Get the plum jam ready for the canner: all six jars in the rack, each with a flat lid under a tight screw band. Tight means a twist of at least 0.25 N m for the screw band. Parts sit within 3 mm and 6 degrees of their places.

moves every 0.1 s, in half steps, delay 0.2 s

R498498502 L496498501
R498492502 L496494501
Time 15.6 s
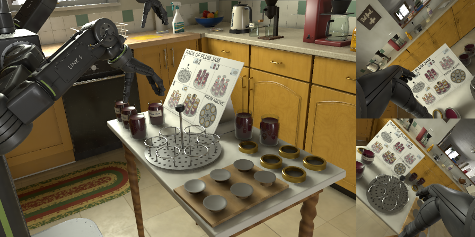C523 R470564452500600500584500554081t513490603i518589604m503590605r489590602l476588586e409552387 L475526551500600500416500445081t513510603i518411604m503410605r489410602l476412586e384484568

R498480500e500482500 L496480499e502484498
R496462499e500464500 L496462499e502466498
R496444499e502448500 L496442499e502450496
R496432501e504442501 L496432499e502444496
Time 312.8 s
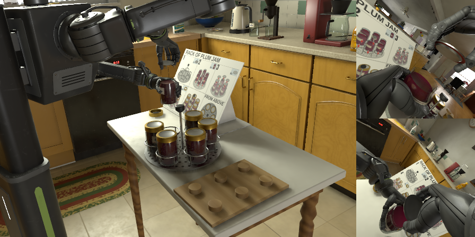C523 R483562536500600500544500590051t513508604i518571605m503572605r489566602l477567591e520503457 L484586533517517403401500483054t512496604i517430605m503429605r489427602l476425591e383559569

R496554498
R496536498
R499518497500500500500
hold
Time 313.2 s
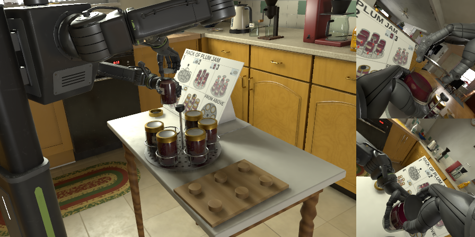C523 R483571536500600500544500590051t513508604i518571605m503572605r489566602l477567591e521508458 L484587533517518403401501483054t512496604i517430605m503429605r489427602l476425591e383559569

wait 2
R498500499t500502500i500498500
Rt500501500i500499500
R498502499t500499500i500501500m500501500r500501500
R498502499t500499500i500501500m500502500r500502500l500502500
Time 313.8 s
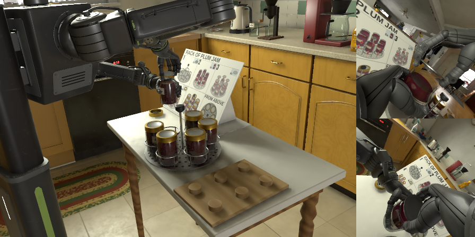C523 R483572536500600500544500590051t513508604i518571605m503572605r489566602l477567591e521509458 L484587533517518403401501483054t512496604i517430605m503429605r489427602l476425591e383559569

R498506499t500498500i500502500m500503500r500503500l500503500e498498505
R498508499t500497500i500503500m500503500r500503500l500504500
R498508499t500494500i500506500m500506500r500507500l500506500
R498508499t500492500i500507500m500507500r500513500l500510498
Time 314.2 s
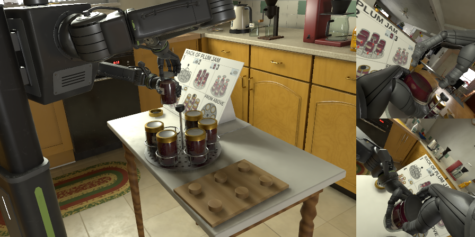C523 R483573536500600500544500590055t513506604i518574605m503574605r489568602l477570591e521510459 L484587533517518403401501483054t512496604i517430605m503429605r489427602l476425591e383559569

Rm500505500
hold
Rl500502499
hold
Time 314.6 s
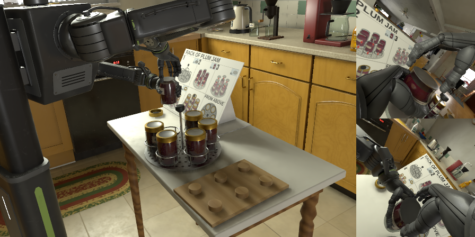C523 R483574536500600500544500590070t513498604i518581605m503581606r489581602l477579590e521510459 L484587533517518403401502483054t512496604i517430605m503429605r489427602l476425591e383559569

hold
R497472497t500495500i500505500m500505500r500505500l500503499 Lm501514497r499508499l501504501
R497446497
R498426499l500503499
R496424498l500502499 L497498497
R498442499l500502499 L486506492500498500500
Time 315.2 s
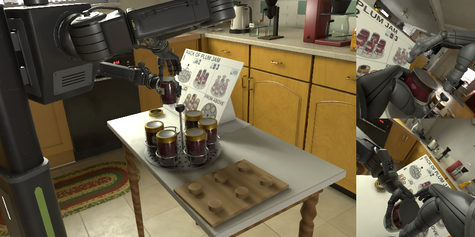C523 R483572536500600500544500590079t513493604i518585605m503585606r489585602l476583588e521508458 L484587533517518403401501483054t512496604i517430605m503429605r488427602l476425591e383559569

L472518485500496500500
L450534476500490500500
L433546468500486500500
L419556460500482500500
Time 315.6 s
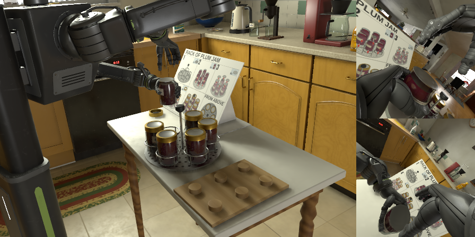C523 R483562536500600500544500590081t513492604i518586605m503586606r489586602l476585587e520504457 L483588532517518403402501483054t512496604i517430605m503429605r488427602l476425591e381560569

R495500502 L412560457501480498500
R486520527500496500500e489504535 L408564455501478498500
R475546557500492500500 L408566455500478500500
R462574590500484500500 L410564456500478500500
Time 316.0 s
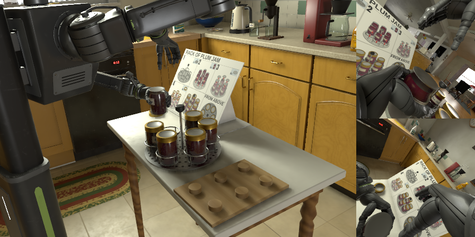C523 R483562536500600500544500590081t513492604i518586605m503586606r489586602l476586587e520503457 L472596527526518405403502474054t512496604i517430605m503429605r488427602l476425591e369565567

R452594614500478500500 L416560458500482500500
R444608626500472500500e446568623 L428550464500486500500
R442614632502468501500 L445538471500490500500
R443620630503466499500 L465524480
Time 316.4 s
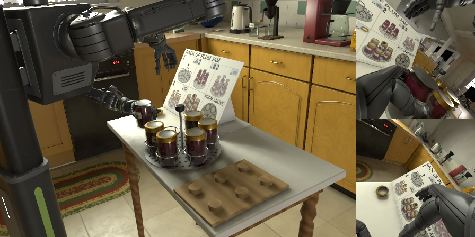C523 R479571547500600499538501592081t513492604i518586605m503586606r489586602l476586587e516508469 L459606520537518409407502463054t512496604i517430605m503429605r488427602l476425591e353572559

R444624626503466499500
R448634617504468500500e411598594
R454640604504470500500
R463634578504476500500
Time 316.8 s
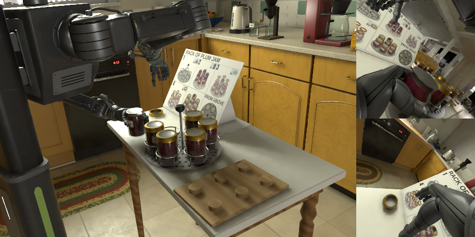C523 R470589568500600498522502598081t513492604i518586605m503586606r489586602l476586587e506520486 L452611517541518411409502459054t512496604i517430605m503429605r488427602l476425591e346575554

R476616550504482500500
R487580525
hold
Lt502457491l500503501
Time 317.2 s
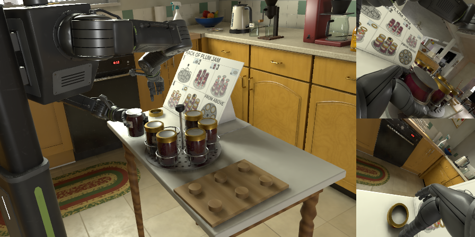C523 R464609582500600498508502600081t513492604i518586605m503586606r489586602l476586587e492534497 L452611517541518411409502459054t512496604i517430605m503429605r488427602l476425591e346575554

R499506497
hold
R499500497
R499502497
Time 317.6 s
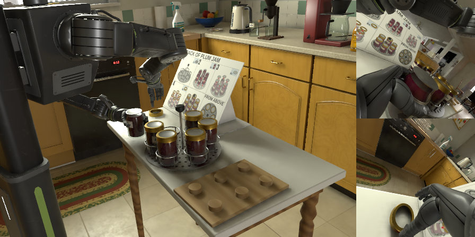C523 R463615583500600499506501600081t513492604i518586605m503586606r489586602l476586587e490539498 L452611517541518411409502459054t512496604i517430605m503429605r488427602l476425591e346575554

R500518496e493528495
R499536493501500498500e489548491
R499552493e483564488
R501556494e479566488
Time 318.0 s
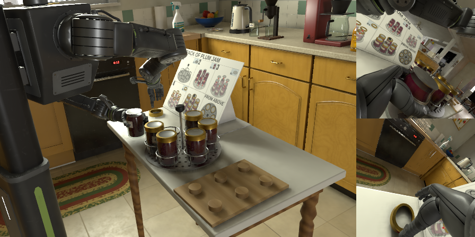C523 R463616583500600500506500600081t513492604i518586605m503586606r489586602l476586587e489540498 L452611517541518411409502459054t512496604i517430605m503429605r488427602l476425591e346575554

R500550496e478556490
R500540496e480544491
hold
R500512496
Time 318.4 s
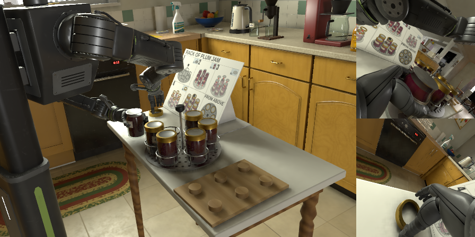C523 R463624583500600500506500600081t513492604i518586605m503586606r489586602l476586587e487549496 L452611517541518411409502459054t512496604i517430605m503429605r488427602l476425591e346575554

hold
hold
hold
hold
